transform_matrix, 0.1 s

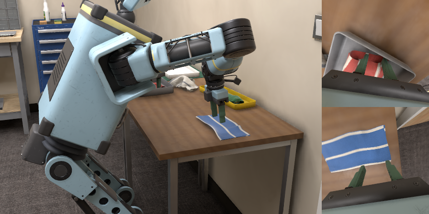R 444 -132 856, 14 0 -99, -1 -100 0, 58. L 364 458 799, 3 1 -100, -94 -34 -3, 39. Base. Camera -175 -1351 1381, 28 90 -34, 95 -31 -1
right matrix: 0.991 -0.010 0.137 0.444 -0.010 -1.000 0.000 -0.132 0.137 -0.002 -0.991 0.856; gripper: 0.058
left matrix: 0.335 -0.942 0.027 0.364 -0.942 -0.335 0.009 0.458 0.001 -0.028 -1.000 0.799; gripper: 0.039
base: 0.000 0.000 0.000

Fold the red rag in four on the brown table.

right matrix: 0.991 -0.010 0.137 0.444 -0.010 -1.000 0.000 -0.131 0.137 -0.002 -0.991 0.856
left matrix: 0.336 -0.942 0.022 0.363 -0.942 -0.336 0.007 0.458 0.001 -0.023 -1.000 0.796
